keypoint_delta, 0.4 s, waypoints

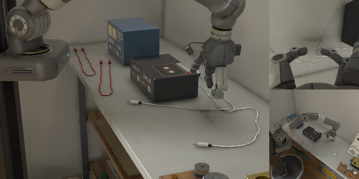R 233 484 1277, -6 99 13, -12 -13 98, 40, tips 0 -33 157, 30 124 157, 0 30 160, -30 123 159. Base. Camera 571, 0 35 94, 100 1 0

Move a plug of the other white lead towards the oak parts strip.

R526490664515500503493503489t500500500i500500500m500500500r500502498
